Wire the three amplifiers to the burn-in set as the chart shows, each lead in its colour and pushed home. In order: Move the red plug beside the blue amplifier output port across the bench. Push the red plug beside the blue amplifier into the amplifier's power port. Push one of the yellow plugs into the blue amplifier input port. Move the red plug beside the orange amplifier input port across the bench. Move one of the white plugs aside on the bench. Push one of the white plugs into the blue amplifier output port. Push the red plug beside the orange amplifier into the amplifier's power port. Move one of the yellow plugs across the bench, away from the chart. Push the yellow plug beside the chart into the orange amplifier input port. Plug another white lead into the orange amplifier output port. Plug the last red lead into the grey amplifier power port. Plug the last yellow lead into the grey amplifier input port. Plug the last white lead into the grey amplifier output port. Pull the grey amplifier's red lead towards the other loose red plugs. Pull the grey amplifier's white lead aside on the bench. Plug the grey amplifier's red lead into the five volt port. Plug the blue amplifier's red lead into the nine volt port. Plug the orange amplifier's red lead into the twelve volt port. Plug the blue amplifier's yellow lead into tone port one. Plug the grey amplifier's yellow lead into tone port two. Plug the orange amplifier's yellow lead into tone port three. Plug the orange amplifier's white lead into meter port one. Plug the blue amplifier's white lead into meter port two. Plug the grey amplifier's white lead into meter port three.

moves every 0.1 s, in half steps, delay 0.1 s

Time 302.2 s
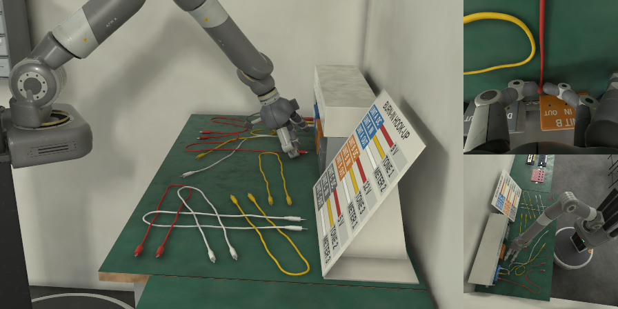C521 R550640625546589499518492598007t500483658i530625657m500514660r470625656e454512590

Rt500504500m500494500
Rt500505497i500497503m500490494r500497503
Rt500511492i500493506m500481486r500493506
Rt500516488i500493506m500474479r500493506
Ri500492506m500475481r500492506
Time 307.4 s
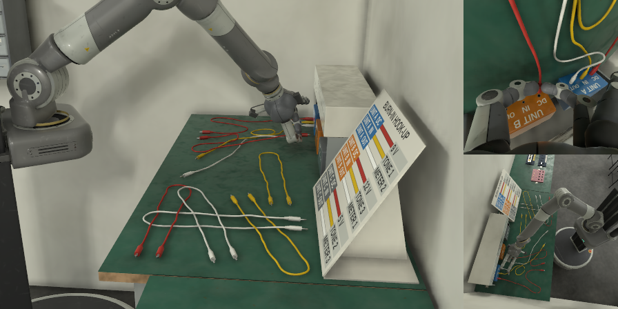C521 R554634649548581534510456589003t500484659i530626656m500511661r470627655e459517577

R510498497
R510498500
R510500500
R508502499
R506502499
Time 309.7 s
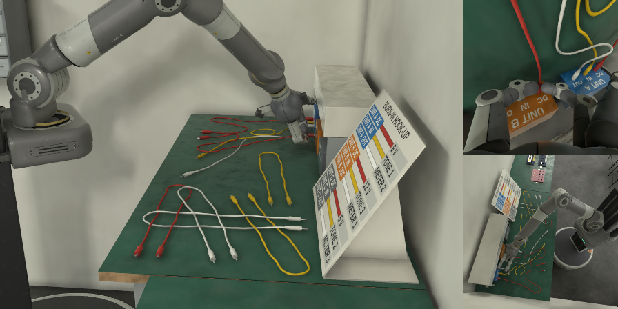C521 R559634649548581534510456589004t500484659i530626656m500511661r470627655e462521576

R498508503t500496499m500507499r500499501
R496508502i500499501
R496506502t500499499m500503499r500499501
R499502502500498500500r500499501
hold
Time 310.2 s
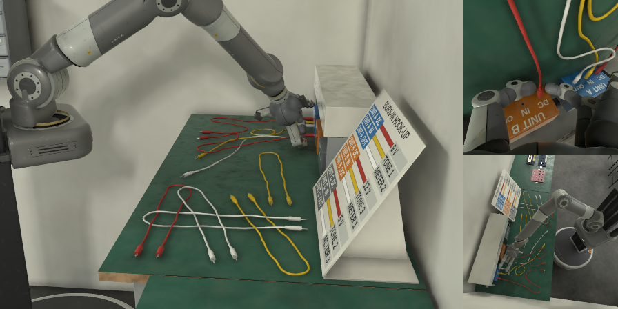C521 R558636650548581534510456589016t500479658i530626656m500518660r470626656e462521577

hold
hold
Rt500505500m500495500
hold
Rm500495500
Rt500504500m500495500
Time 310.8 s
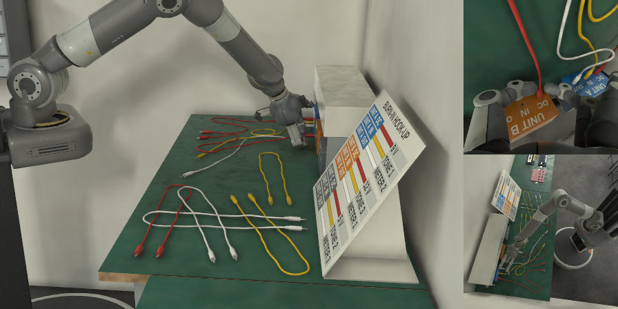C521 R558636650548581535510456589009t500482657i530625656m500515660r470625657e462522576

Rm500495500
Rt500504500m500495500
Rt500502499i500498501m500494497r500499501
Rt500509494i500495504m500484490r500496504
Rt500515490i500493506m500475483r500492507
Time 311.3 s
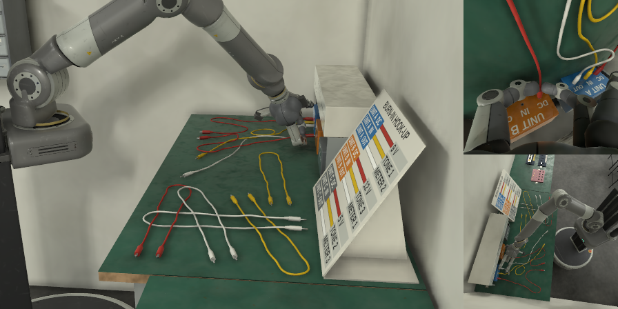C521 R558636650548581535510456589002t500485658i530624657m500511661r470625657e462522576

Rt500516489i500492506m500474481r500491507
R500500500t500516490i500492506m500475482r500492507
Ri500492506m500475482r500492506
Ri500492505r500492505
Rt500516490i500492505r500492505
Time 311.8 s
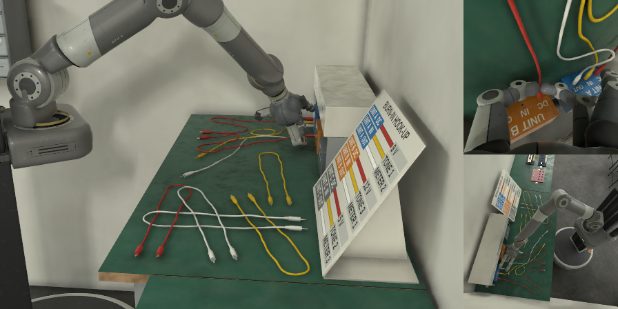C521 R558636650548581535510456589000t500487657i530613666m500509660r470613666e462522576

Ri500492505r500493504
Ri500513491r500512491
Rr500515489
Ri500515489r500514489
Ri500510492r500510492
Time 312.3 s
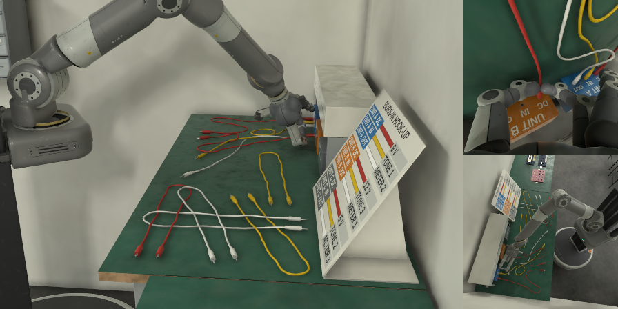C521 R558636650548581535509456589000t500487657i530616664m500509660r470618663e462522576

Rr500504497
Rr500502498
hold
hold
hold
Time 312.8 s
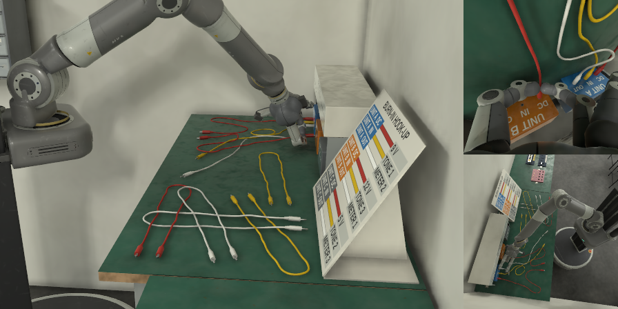C521 R558636650548581535510456589000t500487657i530626656m500509660r470624658e462522576

hold
R505498496
R511496496
R518494496
R522494494
R525496494
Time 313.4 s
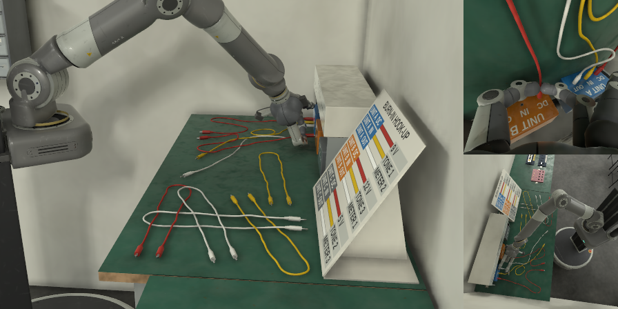C521 R558636650547581535510456589000t500487657i530626656m500509660r470623659e463523576

R526496495
R524496495
R521496496
R514498495
R505498496
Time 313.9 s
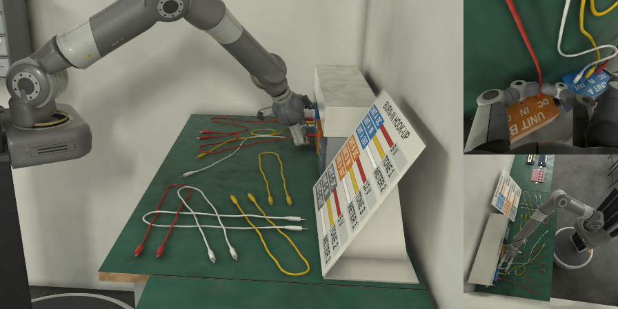C521 R560636649547581534510456589000t500487657i530626656m500509659r470623659e463524575

R504498498
hold
hold
R504498498t500491501i500499501m500511500
R501498498t500486501m500517500
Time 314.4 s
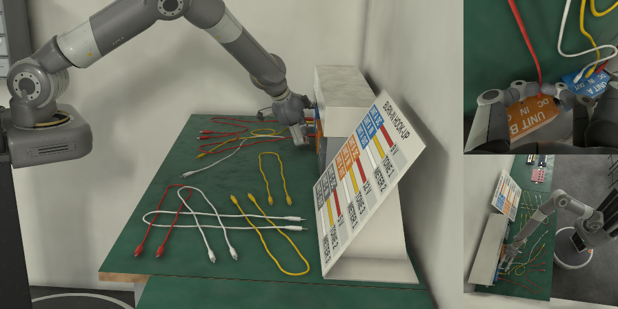C521 R559636649548581535510456589000t500487657i530626656m500509660r470623659e463523575

R500500500t500484501m500518500
R494500501t500491501m500509501
R487494498t500499500m500500501
R478488496
R463486492499500502500t500503500m500497500
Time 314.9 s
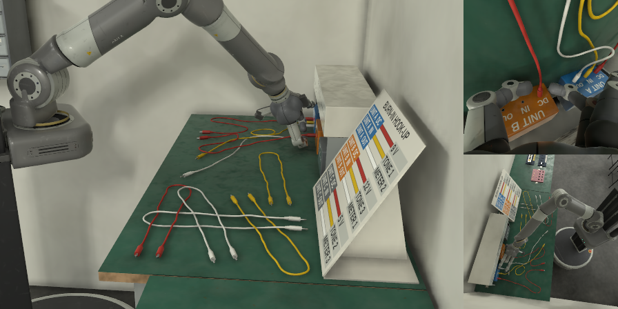C521 R558635649548581535510456589028t500474658i530625657m500524660r470623659e462521576

R454484485498496503500
R462486461495488504500
R474490438492480507500e494508408
R480492420492474511500e497526388
R479492409489468512500e493536382
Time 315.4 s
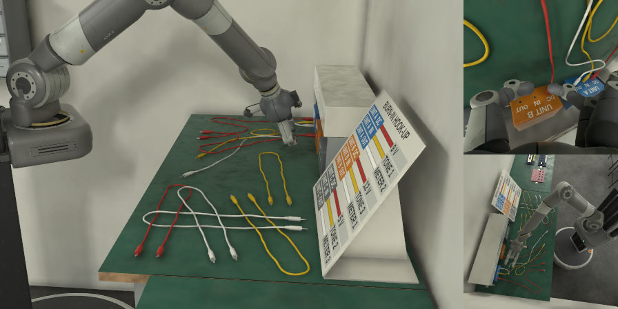C521 R548631638541584535501461592023t500476658i530625657m500522660r470623659e457516566

R476494402488466513500
R477498398488466513500
R477500398486466512500
R475502396484468511500
R475502396484468511500
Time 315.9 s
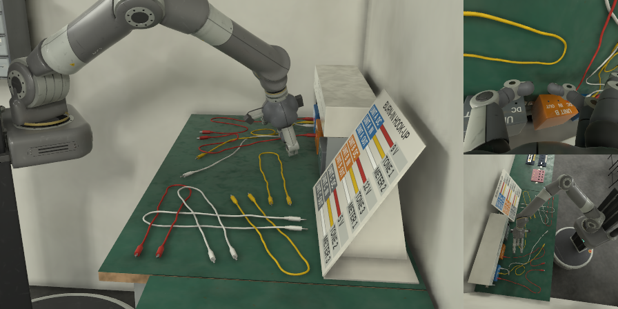C521 R541630611521592534475472593023t500476658i530625657m500522660r470623659e453523539

R475504396484468511500
R475504396484468508500
R474504398482468507500
R473504397482468507500e483500480
R473506397482468507500e483500480
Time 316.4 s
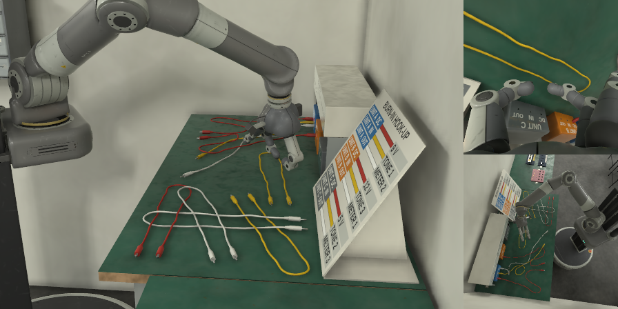C521 R533631582506597523448483584023t500476658i530625657m500522660r470623659e447524530

R474504398481470506500e484494485
R475502401480472503500
R476504409483474502500
R479502419485476504500
R484502435486480502500e486496489
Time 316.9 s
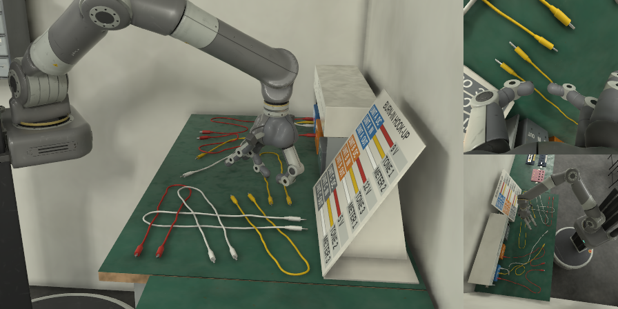C521 R526633555499600508427494568023t500476658i530625657m500522660r470623659e441522525

R487502450490486500500e486502485
R489500464493492500500e490500490
R494500481496496499500
R498500493497498500500
R500500497499498502500
